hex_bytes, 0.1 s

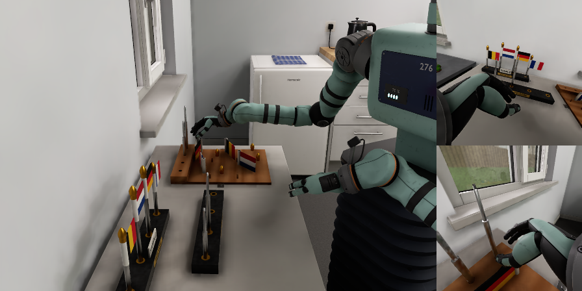R -92 512 1350, -73 63 -28, -36 0 93, 32, tips 12 17 104, 20 61 105, 6 61 105. L 186 444 798, -38 57 73, 88 0 47, 13, tips 13 -26 105, 18 -52 105, 4 -52 105. Base. Camera 589, 0 38 92, 100 1 0

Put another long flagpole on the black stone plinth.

7F78088037F080480C99D800800800800800800800800800800800800800800800D68800800800800800800800800800800800800
